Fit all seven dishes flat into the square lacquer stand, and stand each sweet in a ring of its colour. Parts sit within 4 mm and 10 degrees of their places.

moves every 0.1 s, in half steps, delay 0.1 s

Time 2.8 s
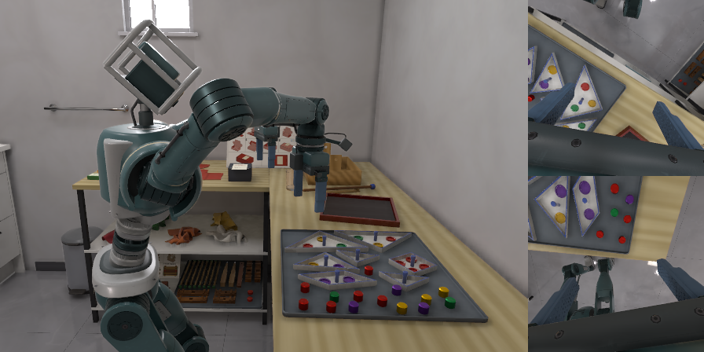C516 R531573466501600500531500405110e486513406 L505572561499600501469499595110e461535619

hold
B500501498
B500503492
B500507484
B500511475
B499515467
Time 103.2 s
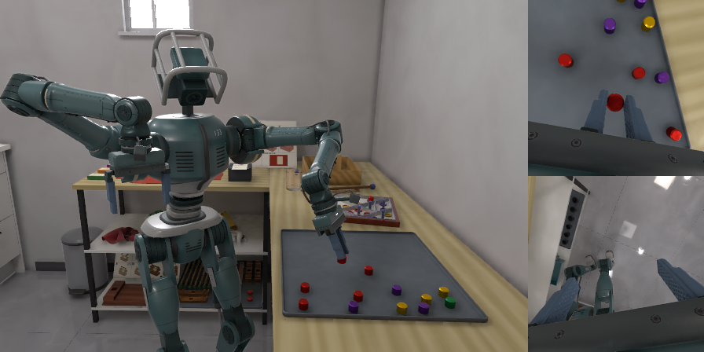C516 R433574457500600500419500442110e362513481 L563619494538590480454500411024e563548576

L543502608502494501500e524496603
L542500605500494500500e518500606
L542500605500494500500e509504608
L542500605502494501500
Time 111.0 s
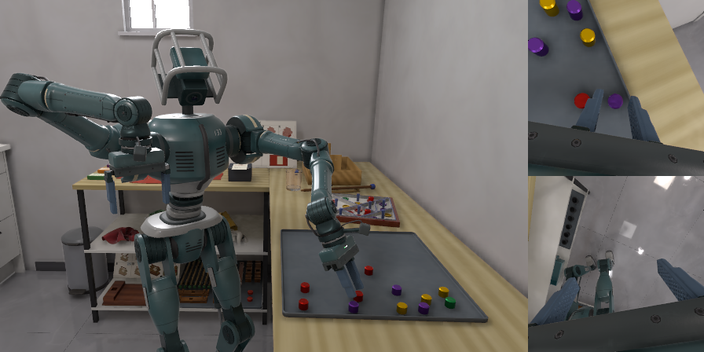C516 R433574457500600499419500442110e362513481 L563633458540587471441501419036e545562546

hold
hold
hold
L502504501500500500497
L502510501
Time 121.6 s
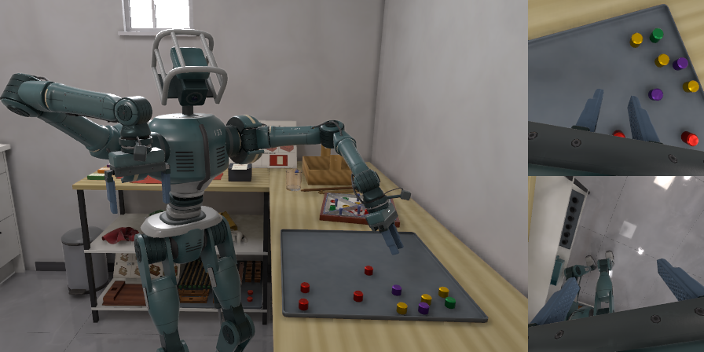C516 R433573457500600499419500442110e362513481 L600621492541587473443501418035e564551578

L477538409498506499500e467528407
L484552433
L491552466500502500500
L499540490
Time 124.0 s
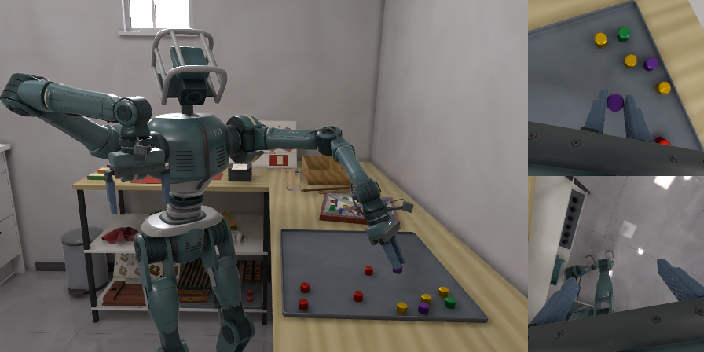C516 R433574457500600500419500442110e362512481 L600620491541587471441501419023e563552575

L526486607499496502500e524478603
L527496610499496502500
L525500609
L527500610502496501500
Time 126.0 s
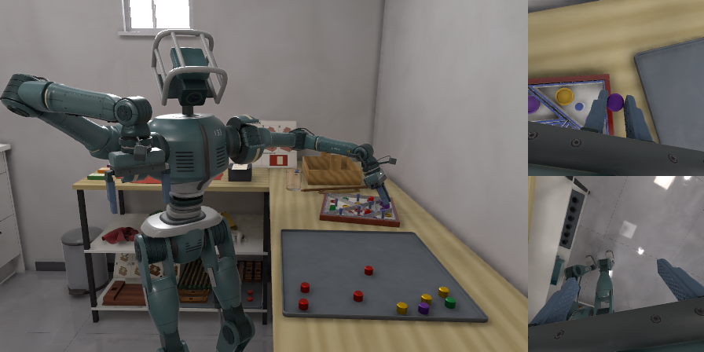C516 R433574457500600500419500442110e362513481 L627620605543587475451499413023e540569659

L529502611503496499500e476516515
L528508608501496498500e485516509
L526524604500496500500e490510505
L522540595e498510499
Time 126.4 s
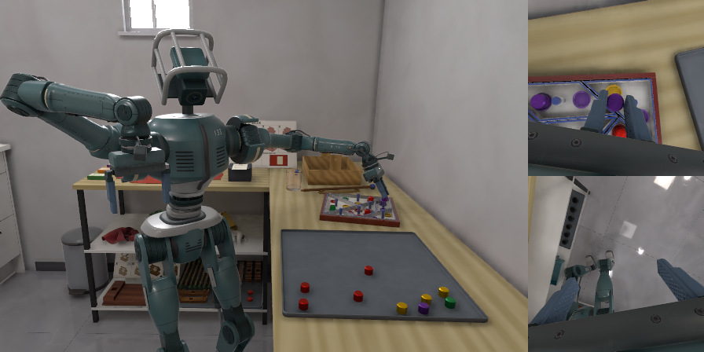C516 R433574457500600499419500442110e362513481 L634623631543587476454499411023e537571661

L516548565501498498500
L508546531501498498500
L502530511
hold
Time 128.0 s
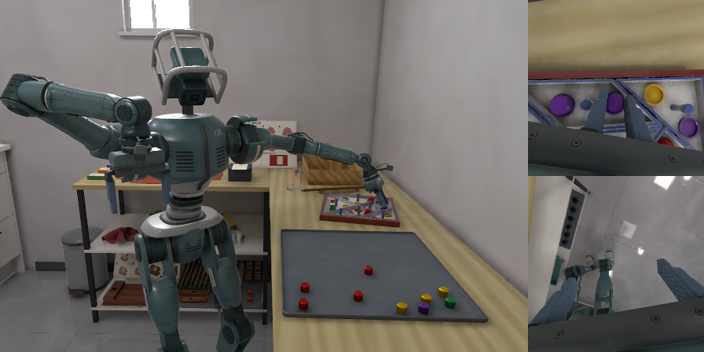C516 R433574457500600499419500442110e362513481 L637635636544587477455499411023e540573658

L500502500502500501505
hold
L500502500
hold
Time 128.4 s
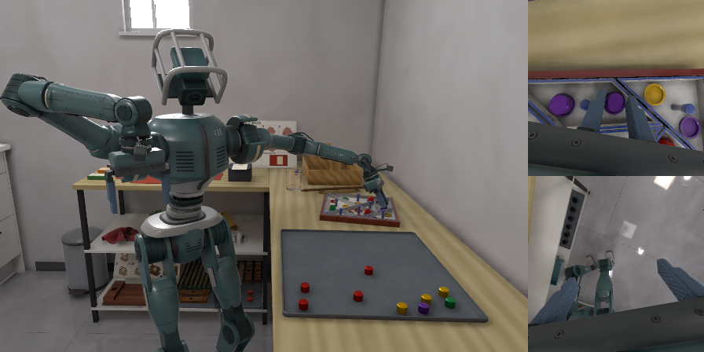C516 R433574457500600499419500442110e362513481 L637636636544587477455500411028e540573658

L500488500
L500468500
L500454500e494500506
L500448500
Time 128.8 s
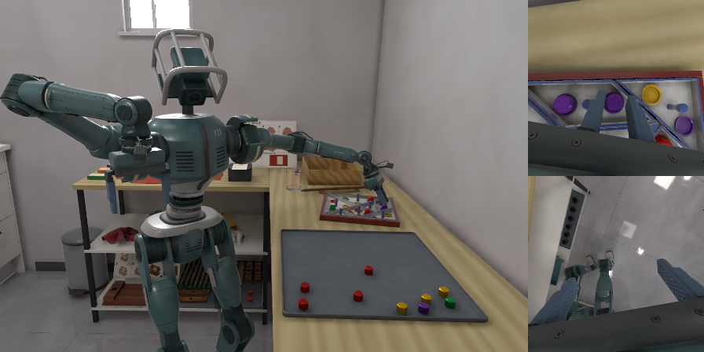C516 R433574457500600500419500442110e362513481 L637630636544587477455500411028e539572659

L501458498
L500480500
hold
hold
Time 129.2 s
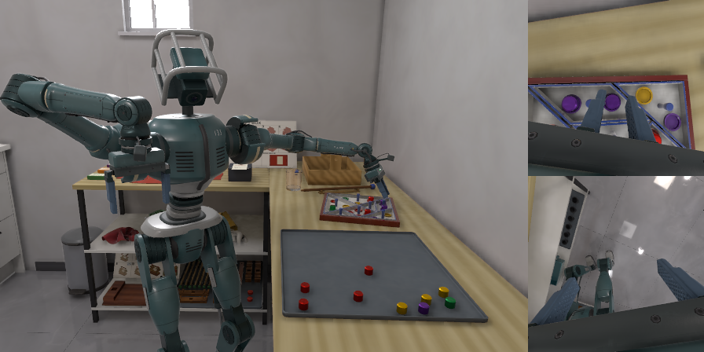C516 R433573457500600499419500442110e362513481 L637625636544587477455500411028e539571660

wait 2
B501499500
B506495500
B516488499
B528481497
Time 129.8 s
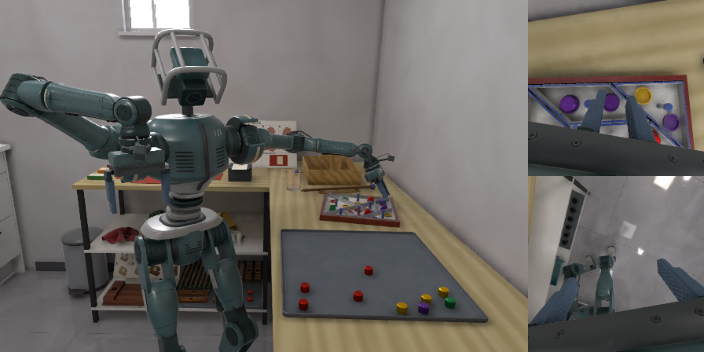C516 R433573454500600499419500442110e362513478 L637625633544587477455499411028e539571656

L500498496500500500500 B538474496
B544469496
B546468496
B544469496
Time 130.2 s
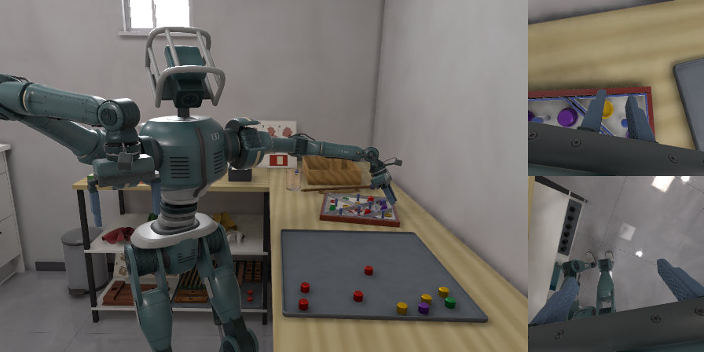C516 R432574429500600499418500443110e361513457 L638624605544587476453499412028e540572633

B538473496
B529479497
L499500502 B518487498
B507495499
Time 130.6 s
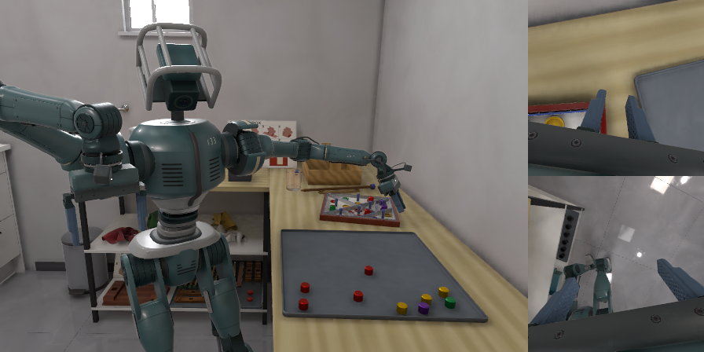C516 R431574415500600500417500444110e360513441 L638624590543587476453500412028e541571616

hold
hold
hold
hold
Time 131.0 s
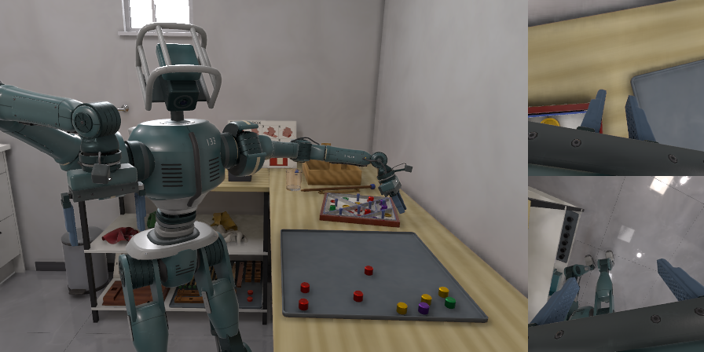C516 R431573416500600499417500444110e360513442 L638625591543587476453499412028e541572616

hold
hold
L498496477
L496492447
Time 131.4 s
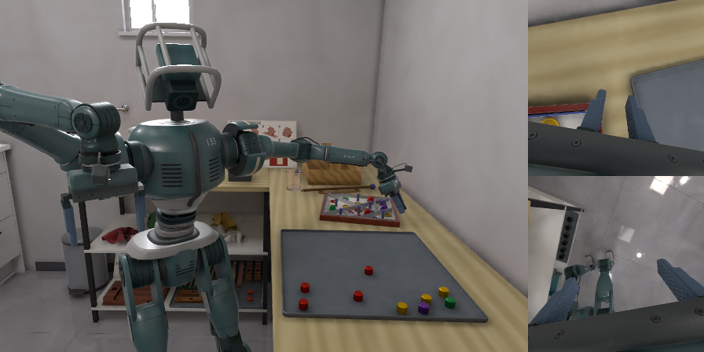C516 R431573416500600499417500444110e360513441 L638624589543587476453499412028e541571616

L492492416502500501500
L490494396501500503500
L488498388501500503500
L488500385501500503507e535482468
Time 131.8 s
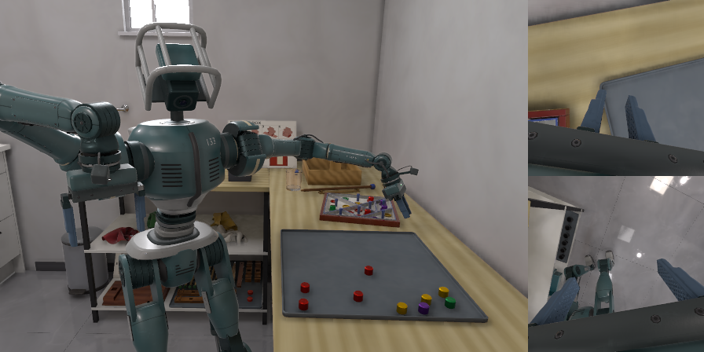C516 R431573415500600499417500444110e360513441 L636623569542588477453500412028e545567613

L488500385e539482461
L490498386501500503500
L488498388501498503500
L488500388501498503500
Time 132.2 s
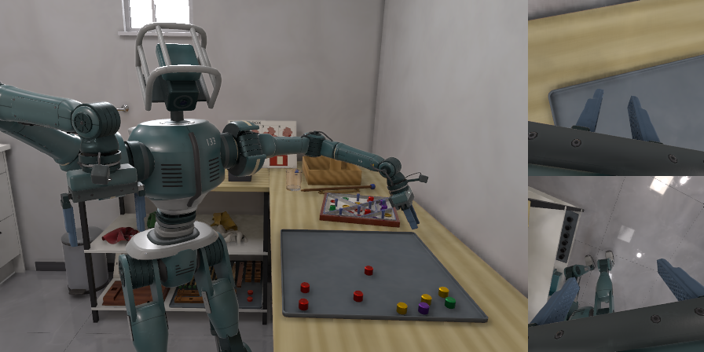C516 R431573415500600499417500444110e360513441 L634623545541589478454500411035e554562603

L487500387501500503500
L488500388501500503500
L488500388501500503500
L490498386501500503500
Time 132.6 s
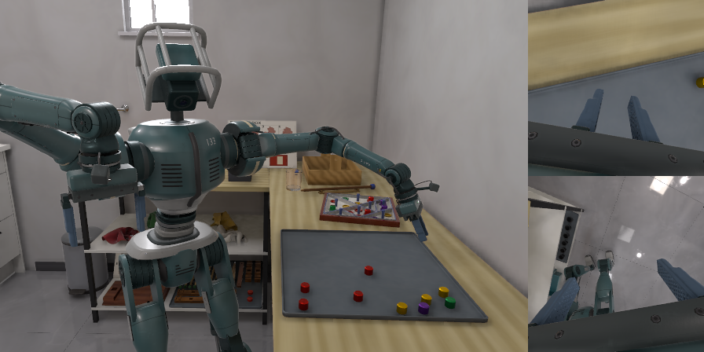C516 R431573415500600499417500444110e360513441 L632623521540590479454500411035e562555587

L490498386
L490500386502500501500
L488502388502498501500
L490506389501498503500
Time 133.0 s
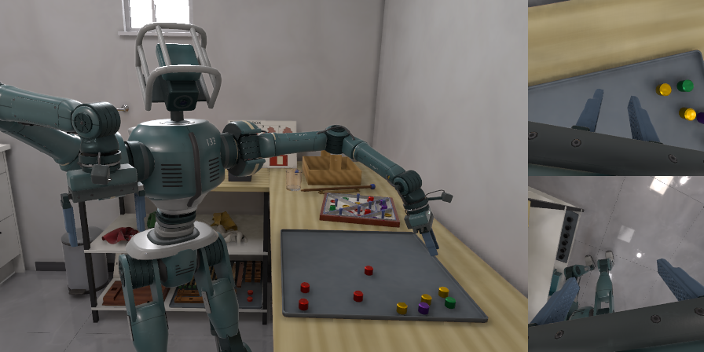C516 R431573415500600499417500444110e360513441 L629623496539590481455500411035e567552566

L490522394
L490536404502500501500
L494546435
L497546467
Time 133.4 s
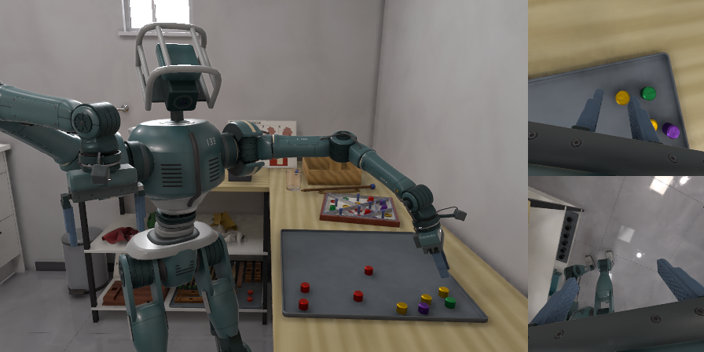C516 R431574415500600499417500444110e360513441 L627630477537591482455501411035e567556546

L501528491
L501508498
L500500500
hold
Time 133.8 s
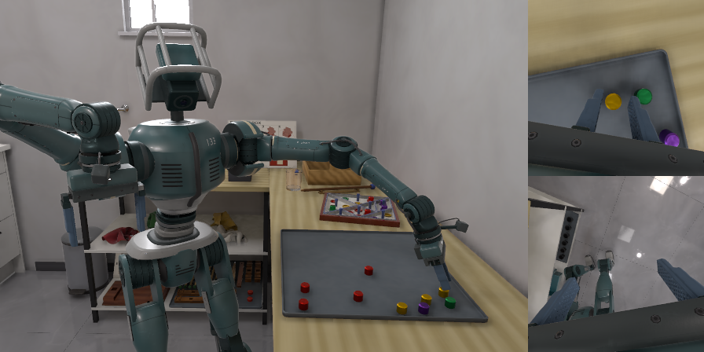C516 R431574415500600499417500444110e360513441 L627633475538591482455500411035e567558544

hold
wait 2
L501500503
hold
hold
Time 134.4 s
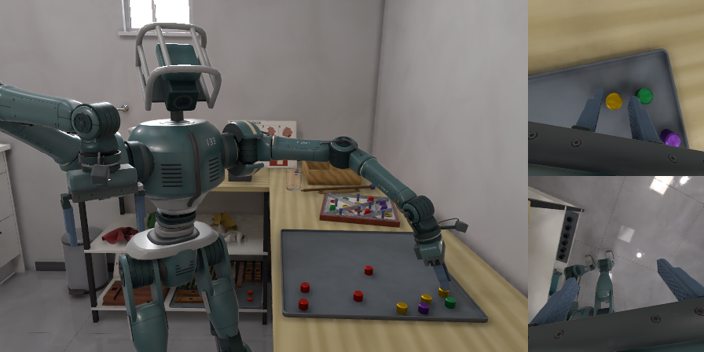C516 R431574415500600499417500444110e360513441 L628634476538591482455500411035e567558544

hold
L500504500500500500497
L500510500500500500496
L500516500
L500516500500500500497
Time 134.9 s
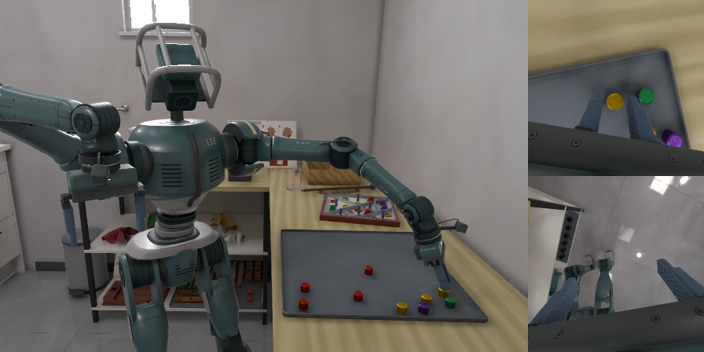C516 R431573415500600499417500444110e360513441 L627635476538591482455500411031e567559544

L500512500
L501508498500500500497
hold
L500502500500500500497
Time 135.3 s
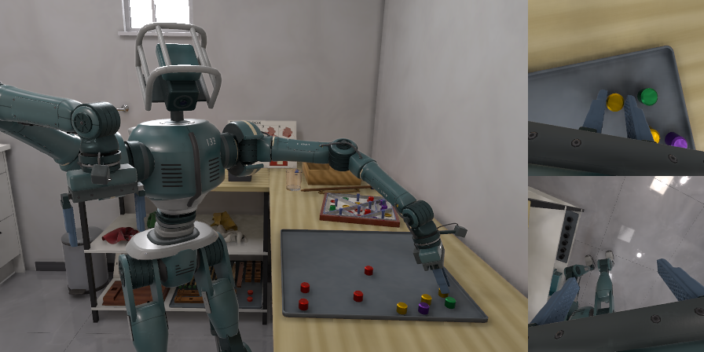C516 R431573415500600499417500444110e360513441 L628637476538591482455501411025e567560543

hold
hold
L499478502
L498452506
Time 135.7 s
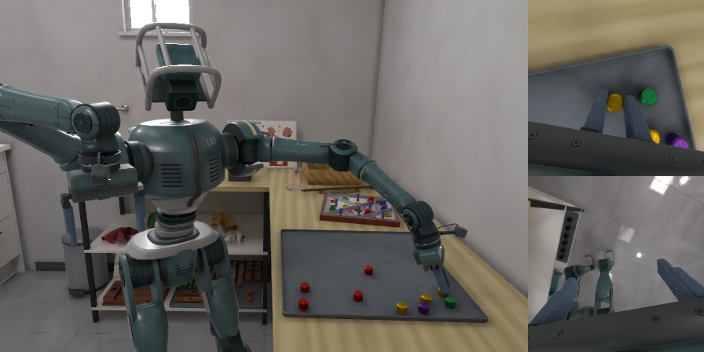C516 R431574415500600500417500444110e360513441 L627636476537591482455501411024e567560544

L498428525499498502500e504454543
L497424550499494502500
L495440578500490500500
L492464597500490500500
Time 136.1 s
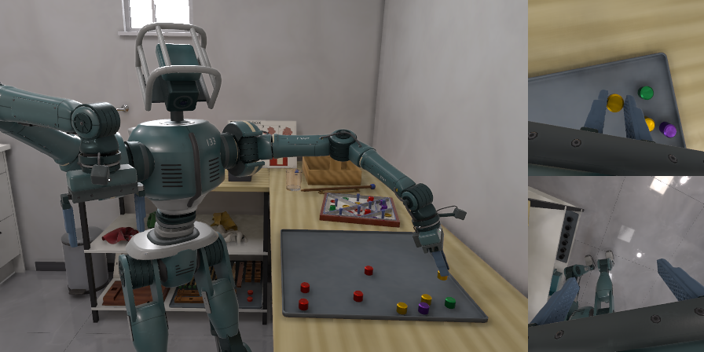C516 R431574415500600500417500444110e360513441 L627621486538591483459500409024e568551557

L491484606500488500500
L490494608500488500500
L490500608502488501500
L490500608501488503500
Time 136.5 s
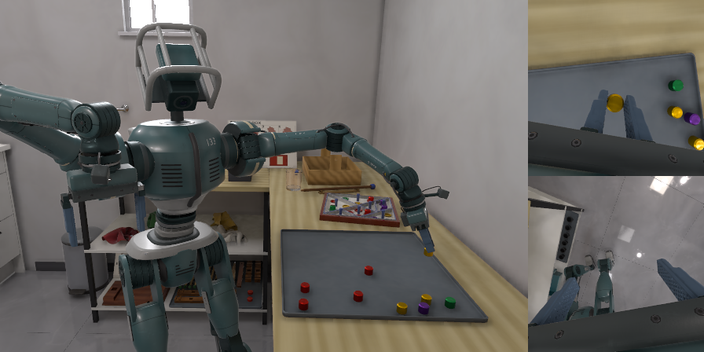C516 R431574415500600500417500444110e360513441 L625619506540591486466500406024e565552579

L490500608499488502500
L490500608500488500500
L492500609500488500500
L492500609500488500500
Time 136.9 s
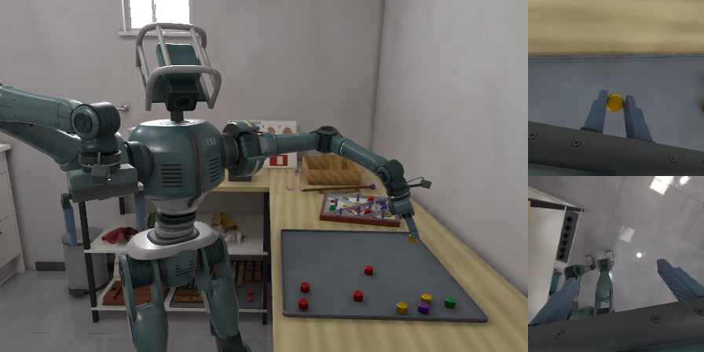C516 R431573415500600500417500444110e360513441 L623619529540591489474499403024e557559598

L493500607500488500500
L490502608502488501500
L490502608502488501500
L492500609500488500500
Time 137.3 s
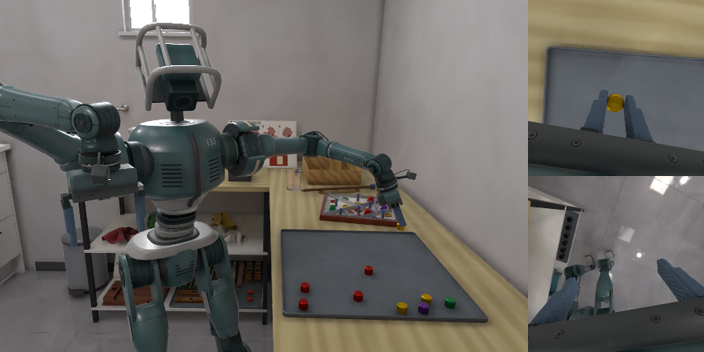C516 R431574415500600500417500444110e360513441 L621620552541591492483499401024e545566612

L492500609500488500500
L490502608502488501500e443524542
L490502608503488499500e444526535
L492500609501486498500e447522530
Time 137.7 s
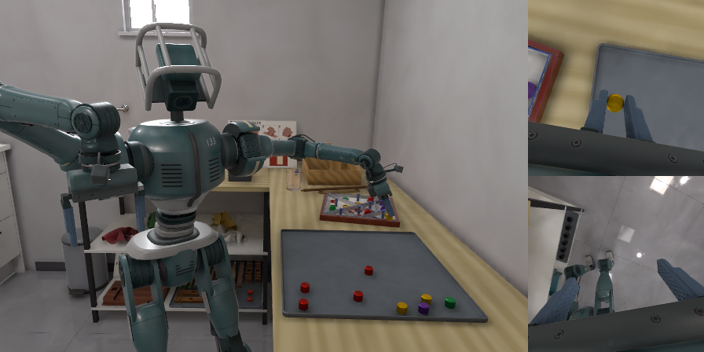C516 R431573415500600499417500444110e360513441 L619620575541591496491499400024e533572622

L492500609500486500500e449516527
L491500611500488500500e454512523
L492500609500488500500e459508519
L492500609500488500500e464506515
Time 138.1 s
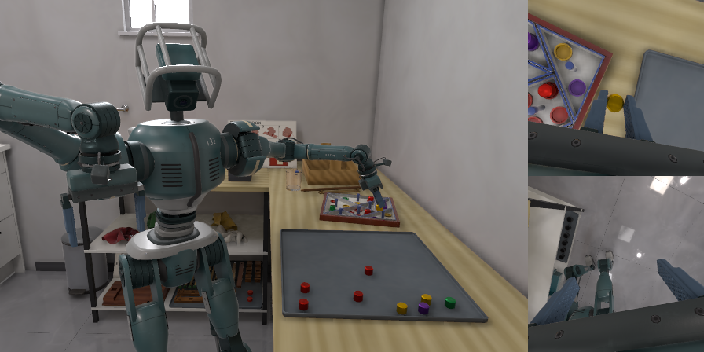C516 R431574415500600500417500444110e360513441 L617620601541591500502499400024e523574627

L492500609502488501500e469508511
L489502609502488501500
L490500608500486500500
L491500611500486500500
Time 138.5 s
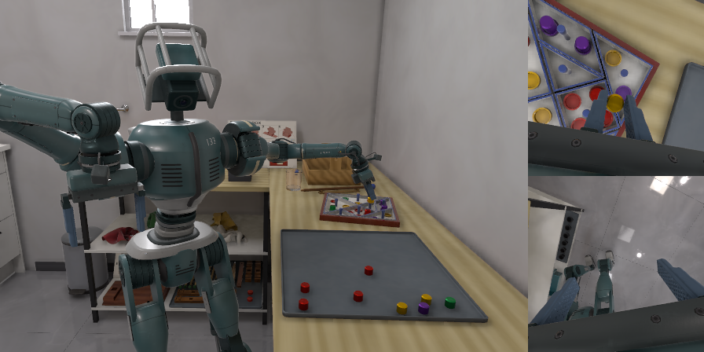C516 R431574415500600500417500444110e360513441 L615620622541591503510499400024e517575629

L491504611501488498500e491502504
L490510608503488499500e497506501
L492526602502488501500e505508496
L494538591502490501500e512508493
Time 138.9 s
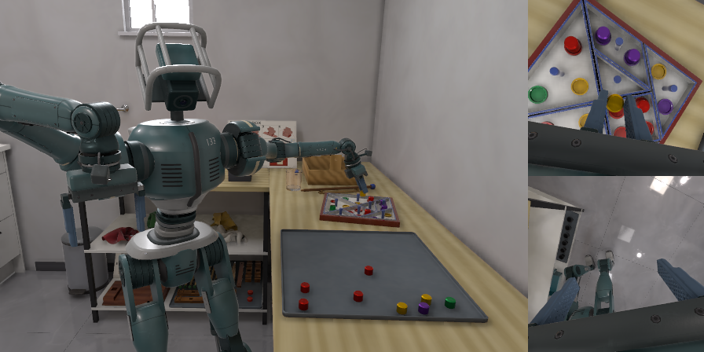C516 R431574415500600500417500444110e360513441 L613623647540591507520499402024e517576629

L494546561
L498546529501496498500
L499528509
L499510502
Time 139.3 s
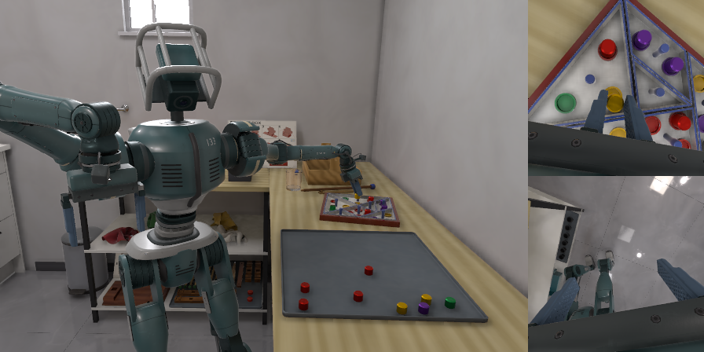C516 R431573415500600499417500444110e360513441 L612631656540591508523499403024e518578628

hold
hold
hold
L504508500
L508514503
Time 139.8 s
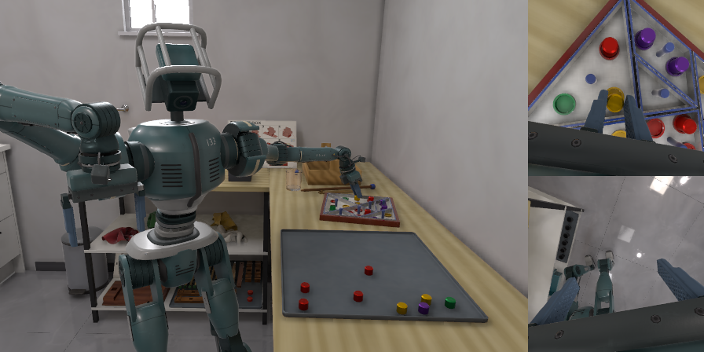C516 R431573415500600499417500444110e360513441 L612632656540591509523499403024e518578628

L509514501
L507510500
L503510499
L500510500
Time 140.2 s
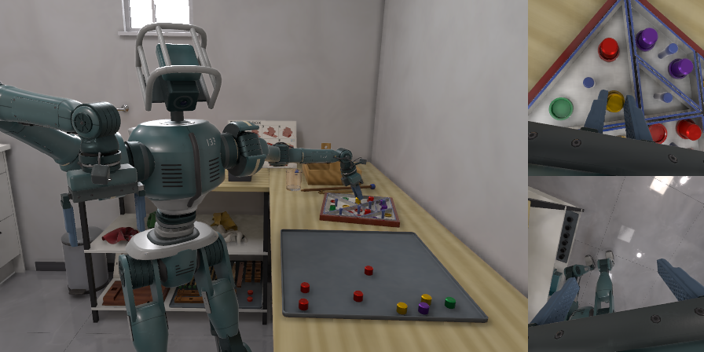C516 R431574415500600499417500444110e360513441 L614635656540591509523499403024e520579627

L500510500
L500508500
L500504500
hold
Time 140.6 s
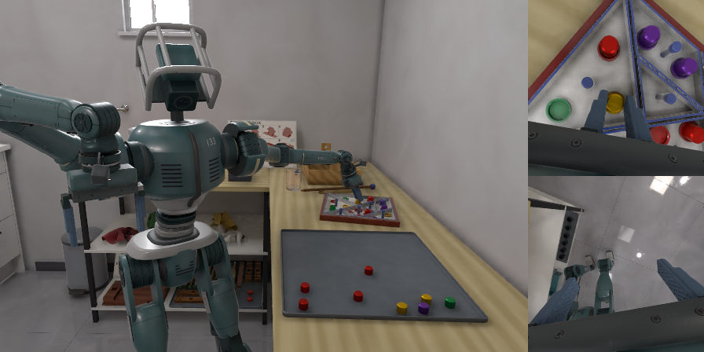C516 R431574415500600499417500444110e360513441 L614636656540591509523499403024e520580627

hold
hold
hold
L498502499
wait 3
L500502500499500502505
hold
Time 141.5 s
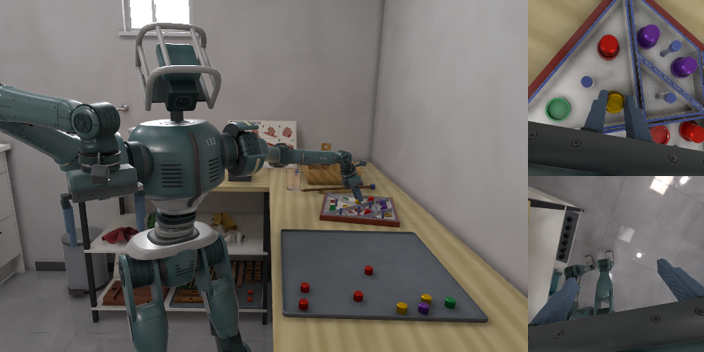C516 R431574415500600499417500444110e360513441 L613636656540591509523499403024e520580627

hold
hold
L501486498
L500464493
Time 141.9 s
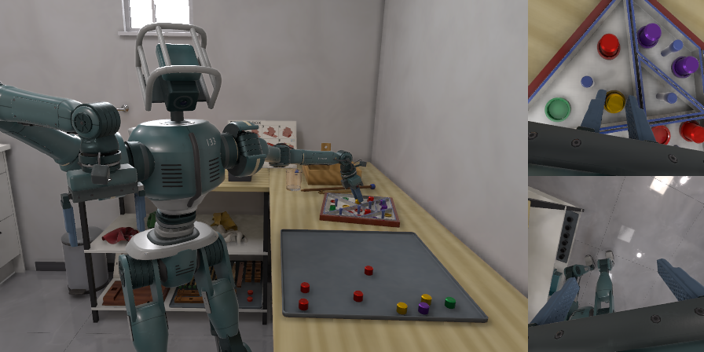C516 R431574415500600499417500444110e360513441 L613636656540591508523499403029e520579627

L497448472500504500500e482488510
L489446439500506500500
L483458411500508500500
L480474394500510500500
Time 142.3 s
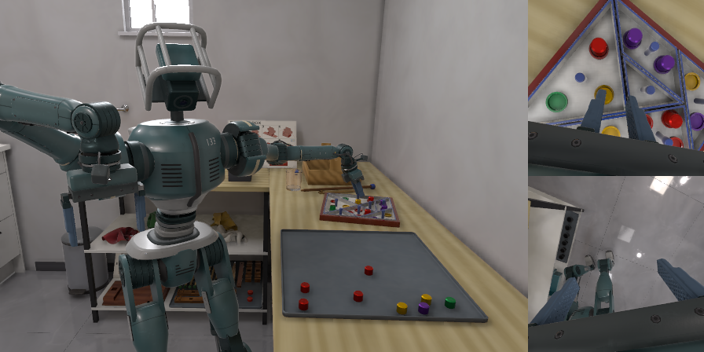C516 R431573415500600499417500444110e360513441 L612626647540591508520499402029e515577630

L480490390500512500507e471504508
L478498389500512500500e482510503
L478502389498512499500e487508501
L480500387497512501500e497502501
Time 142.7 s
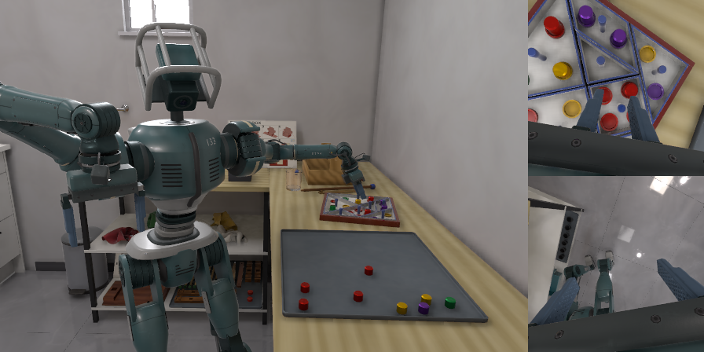C516 R431573415500600499417500444110e360513441 L607623624541591505512500401036e510577631

L478502389499510502500e506502499
L481500388500510500500e515500495
L481500388500512500500e520500494
L480500390497512501500e526498493
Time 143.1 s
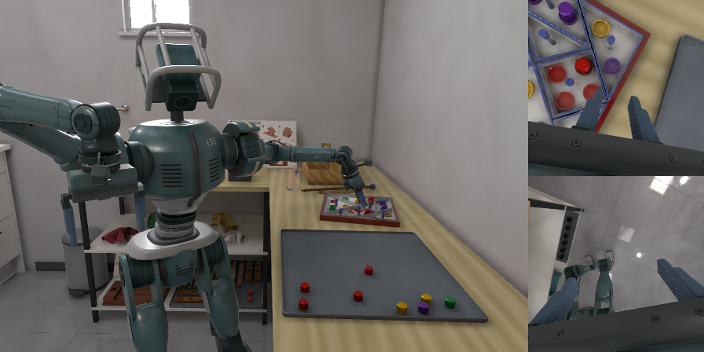C516 R431573415500600499417500444110e360513441 L603623601542591502505500400036e512577630

L478500389497512501500e533498490
L478498389500512500500e539496487
L480498390500510500500e550492482
L480500390500510500500e557488477
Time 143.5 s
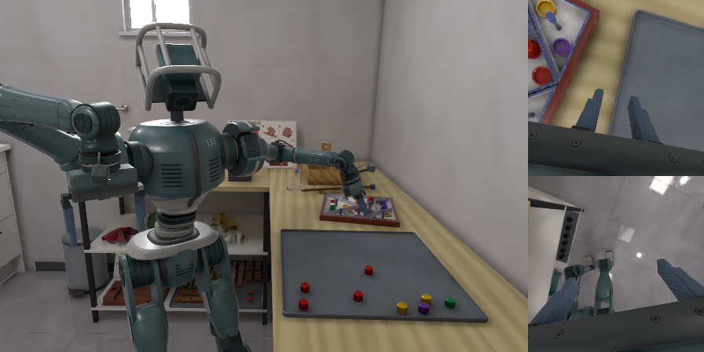C516 R431573415500600499417500444110e360513441 L599623577542591499496500400036e521576627

L478500389499512502500e563486472
L478500389499512502500e566484467
L479500392500510500500
L479500392500510500500
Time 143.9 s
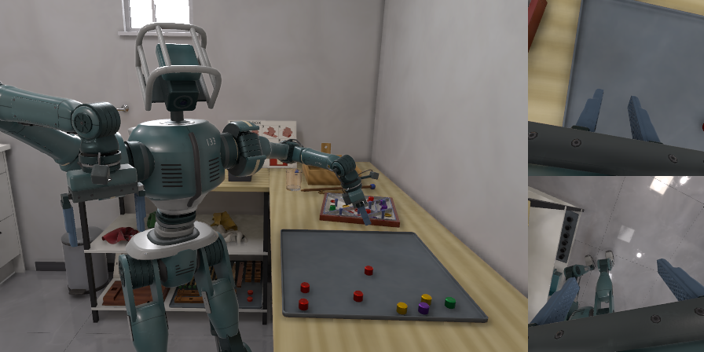C516 R431573415500600499417500444110e360513441 L594623554542591495488500401036e535572620

L478500389499512502500
L478498389499512502500
L479500392500512500500
L479504392500512500500
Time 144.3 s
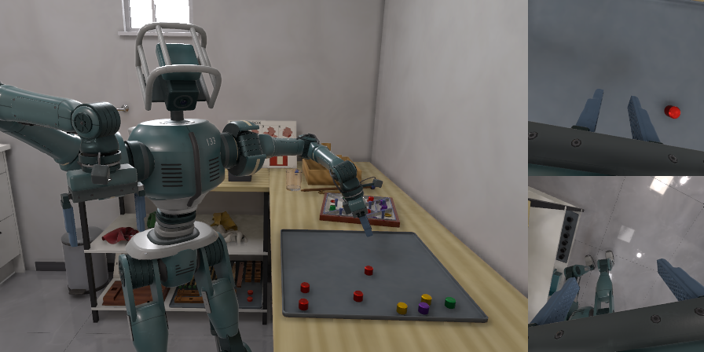C516 R431574415500600499417500444110e360513441 L590623530541591493480501402036e552563605

L480516394500510500500
L479530399499510502500e552472400
L482542420499508502500
L490546453499506502500
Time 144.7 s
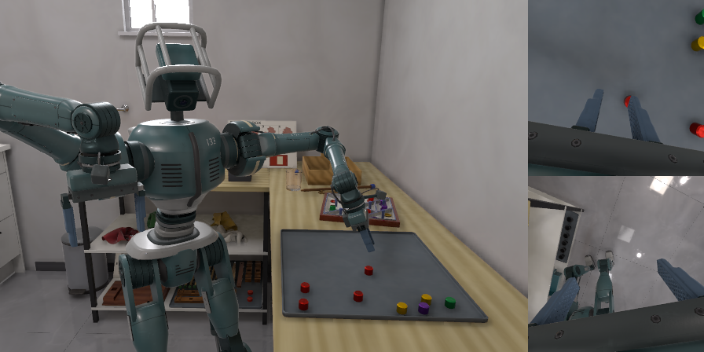C516 R431574415500600499417500444110e360514442 L586627508540591490473501404036e564556584

L496536481
L498518496
L498504499
hold
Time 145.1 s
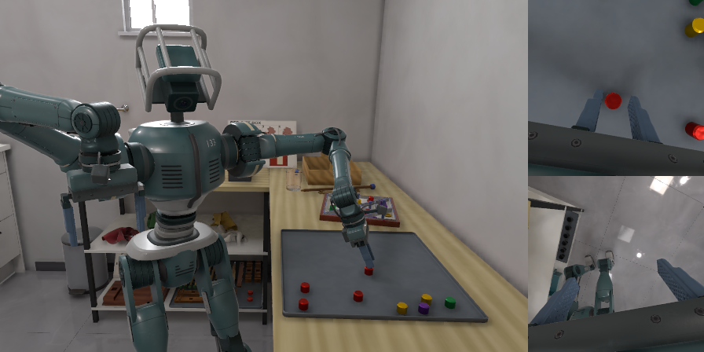C516 R431573415500600499417500444110e360514442 L585633504540591489472501404036e565556580

hold
L502504501499500497497
L502510501499500497496
L502514501
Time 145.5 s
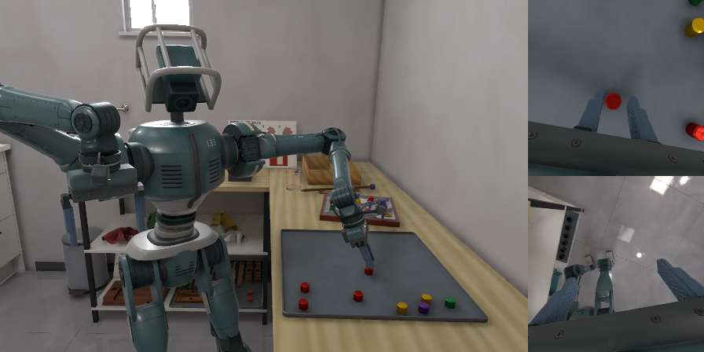C516 R431573415500600499417500444110e360514442 L585635504541590488472501404032e565556580

L502516501500500500497
L499514502
L500508500500500500497
hold
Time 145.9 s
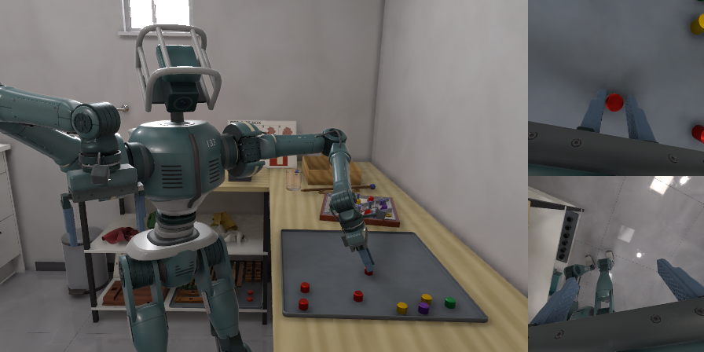C516 R431574415500600499417500444110e360514442 L585637504541590489472501404026e565557579

L500502500500500500497
hold
hold
L499478502
